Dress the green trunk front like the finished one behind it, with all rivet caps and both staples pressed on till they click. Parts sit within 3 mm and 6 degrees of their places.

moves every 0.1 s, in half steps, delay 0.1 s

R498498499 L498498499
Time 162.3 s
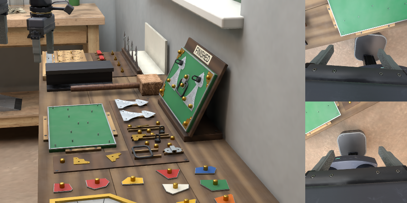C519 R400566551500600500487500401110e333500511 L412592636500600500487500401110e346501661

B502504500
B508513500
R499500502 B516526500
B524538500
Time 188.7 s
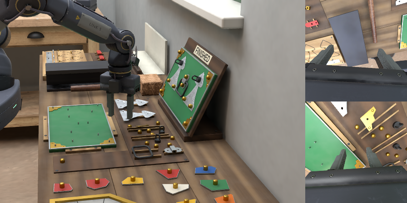C519 R475630605500600499588500452050e420534566 L437589722500600500487500401110e368501698

R518498555500566500500
R519500561500566500500
R523500570501566498500
R527500579501562498500
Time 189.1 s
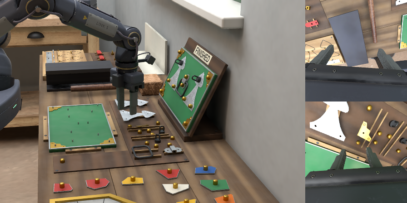C519 R479630618500600499557500418050e422539578 L437589722500600500487500401110e368501698

R531500591501558498500
R527506587500544500500
R520514564500526500500
R511514532501512498500
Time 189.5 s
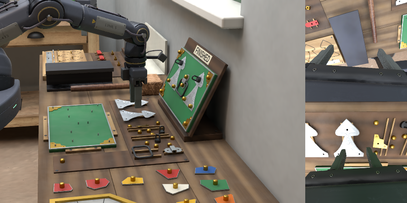C519 R486631635499600499523500403050e424550594 L437589723500600500487500401110e368501698

R503508511
hold
hold
R499498497
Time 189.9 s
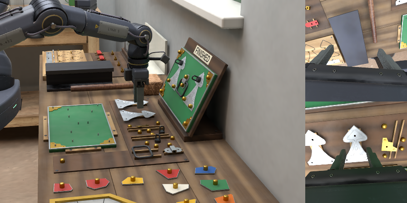C519 R487633638500600500520500402050e424552595 L437589722500600500487500401110e368501698

R501504498
R501514498
R501524498
R501530498
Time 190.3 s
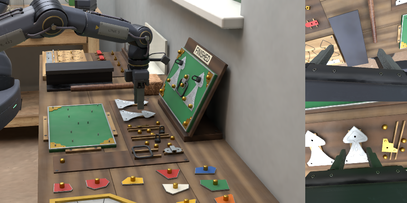C519 R487635638500600500520500402050e425554596 L437589722500600500487500401110e368501698

R500532500
R500526500
R498514499
R497506498
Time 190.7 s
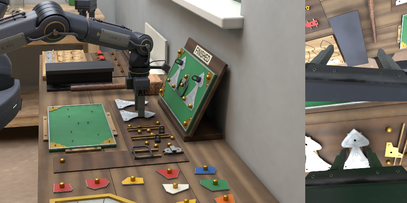C519 R488641638500600500520500402050e426557596 L437589722500600500487500401110e368501698

hold
hold
hold
R498498499500500500479
hold
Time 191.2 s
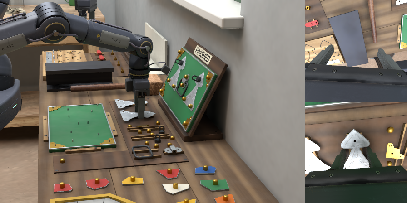C519 R488641638500600500520500402050e426557596 L437589722500600500487500401110e368501698

hold
hold
hold
hold
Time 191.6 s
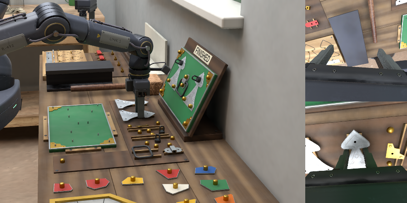C519 R488641638500600500520500402035e426558597 L437589722500600500487500401110e368501698

R497484498
R497462498500500500492
R485448482
R462448454
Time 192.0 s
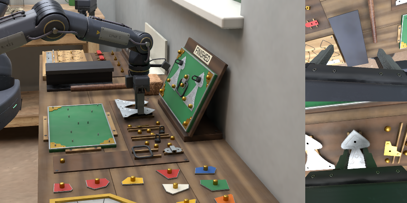C519 R487636638500600500521500402034e425553595 L437589723500600500487500401110e368501698

R444460426
R432480415
R428496410
R426500411
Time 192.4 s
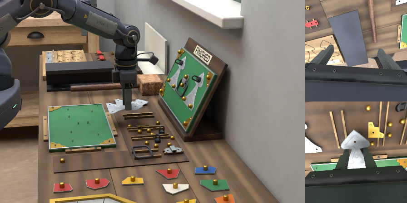C519 R472631619501600500520500402034e419534580 L437589722500600500487500401110e368501698

R426500411e466444428
R427498412
R427502412
R429508413
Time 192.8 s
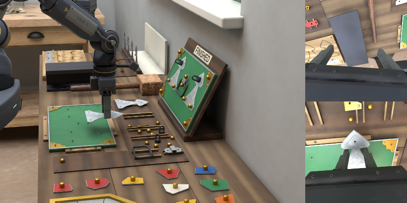C519 R459631603501600500520500402034e411522566 L437589722500600500487500401110e368501698

R442520430
R462532454
R481530477
R492516493
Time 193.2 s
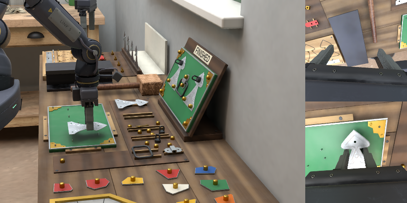C519 R451637593500600500521500402034e408520561 L437589722500600500487500401110e368501698

hold
hold
hold
R501504498
R501510498
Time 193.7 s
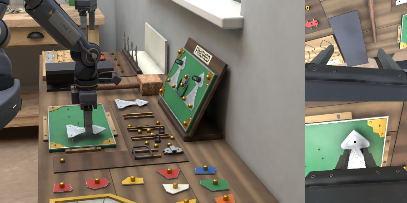C519 R451637593500600500520500402034e409521561 L437589722500600500487500401110e368501698

R501512498
R500512500501500498500
R500510500
R498510499
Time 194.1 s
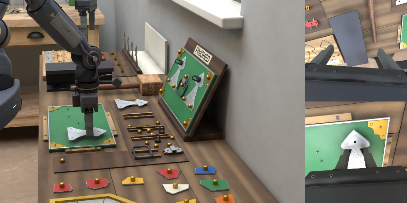C519 R451640593500600500520500402034e410522562 L437589722500600500487500401110e368501698

R498506499
R498504499
R498502499
hold
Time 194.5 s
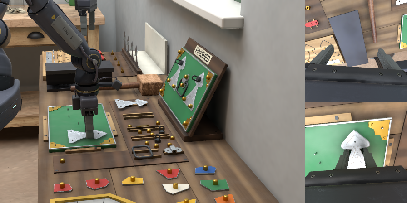C519 R451641593501600500521500402034e411523562 L437589722500600500487500401110e368501698

hold
hold
R498498499500500500512
hold
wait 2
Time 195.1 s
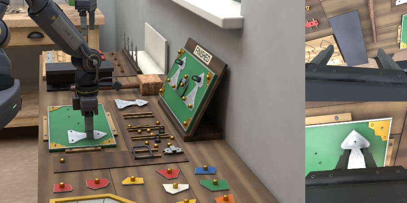C519 R451641593500600500520500402041e411523562 L437589722500600500487500401110e368501698

hold
hold
R498486499
R498464499500498500500
R511448509498486499500
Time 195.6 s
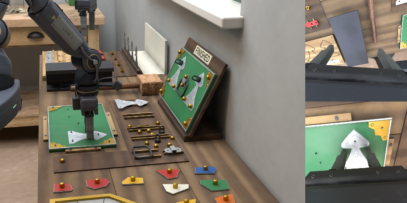C519 R451640593500600500521500402046e409521562 L437589722500600500487500401110e368501698

R537444524494466499500
R553456537490450501500
R553476537487442502500
R546492532487438502500
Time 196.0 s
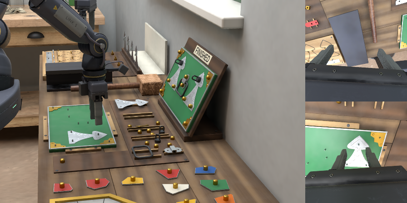C519 R459630599501600495545495411046e411523565 L437589722500600500487500401110e368501698

R540498527487438502500
R536500522489440503500
R533500522488438504500
R533498522487438506500
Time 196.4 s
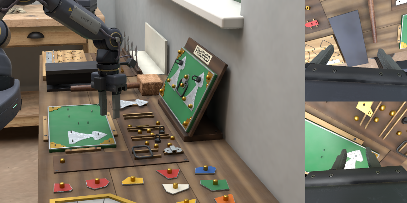C519 R468630604502599487579490439046e417529570 L437589722500600500487500401110e368501698

R535498523486438508500
R538498523486438508500
R542498528485438510500
R549500532487442511500
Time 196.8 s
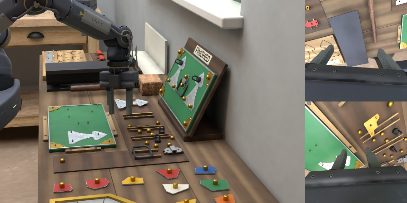C519 R476630609504598479598492480046e422537577 L437589722500600500487500401110e368501698

R560504541487444511500
R558512540489454510500
R541522532491468506500
R522522513496484502500
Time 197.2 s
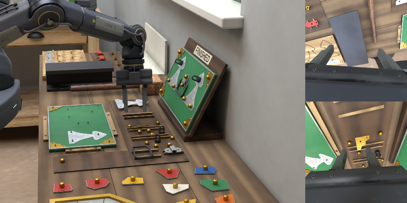C519 R487631617505596472599500516046e426551589 L437589723500600500487500401110e368501698

R507512504
hold
hold
hold
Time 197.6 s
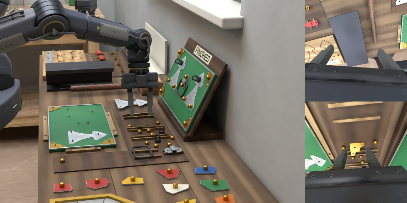C519 R489634618506596471598501521046e427553590 L437589722500600500487500401110e368501698

R502508497
R504520493501500498500
R503530490
R503532488501502498500
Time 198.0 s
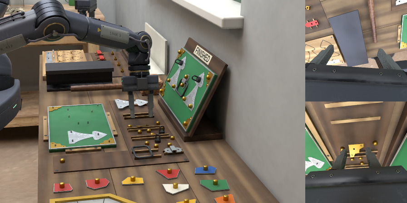C519 R490638618506596471598500521046e427555590 L437589722500600500487500401110e368501698

R500528488
R499522490
hold
R498502499
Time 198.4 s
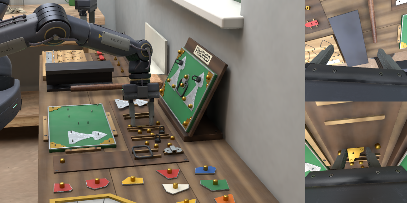C519 R490642616506596471598500520046e428557589 L437589722500600500487500401110e368501698

hold
hold
R498500499500500500490
hold
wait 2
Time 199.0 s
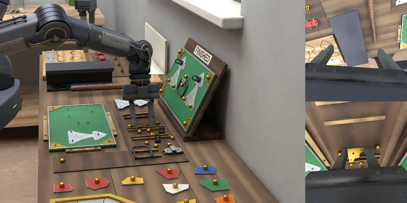C519 R490642616506596471598500520041e428558589 L437589722500600500487500401110e368501698

R498486499
R498464499501502498493
R485444514503512495500
R458442538507528492504
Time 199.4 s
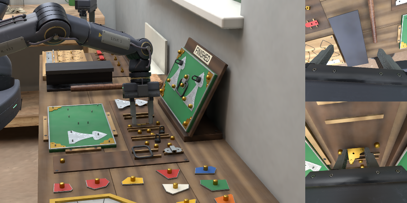C519 R491638616506596472598499519041e427553589 L437589722500600500487500401110e368501698

R441454558511544490500e480454506
R439476562513554489500
R444492555515560490500
R449498549515562490500
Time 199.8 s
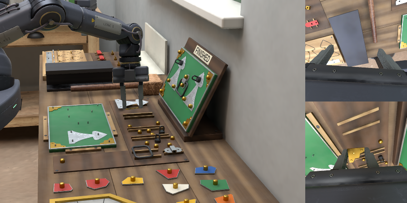C519 R480631628505597477599492487041e423545591 L436589722500600500487500401110e368501698

R454498545515564490500
R458500542515566490500
R460498539516564493500
R459500541515564495500
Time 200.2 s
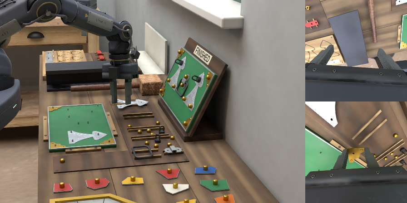C519 R471631637504599486582489443041e420540593 L437589722500600500487500401110e368501698

R457498544514564497500
R451498550513564498500
R443502556513560498500
R435506566512558500500
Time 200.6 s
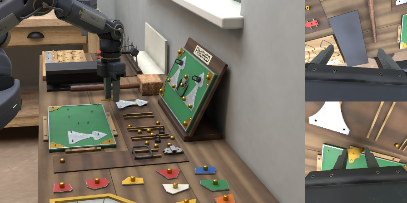C519 R462631647501600494548494412041e416536597 L437589722500600500487500401110e368501698

R439516562509546501500
R455530543506530501500
R477530519504514500500
R491516504
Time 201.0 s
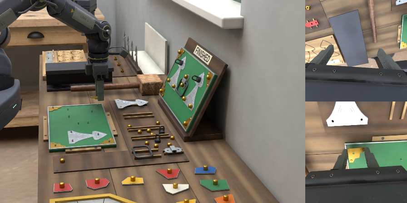C519 R451636659500600499521499402041e413537603 L436589723500600500487500401110e368501698

R498502499
hold
hold
R500502500
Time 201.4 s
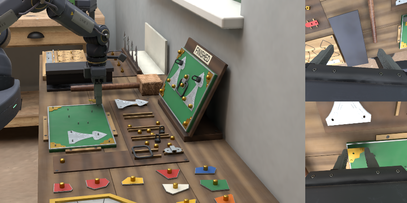C519 R451637659500600500521500402041e413537603 L437589722500600500487500401110e368501698

R501508498
R501512498
R501512498500502500500
R498510499
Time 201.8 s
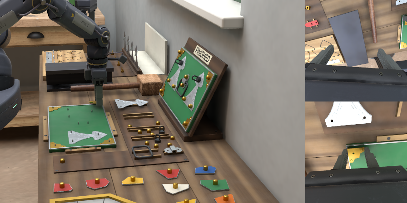C519 R452639659500600500520500402041e414539604 L437589722500600500487500401110e368501698

R498506499
R497504498
R498504499
hold
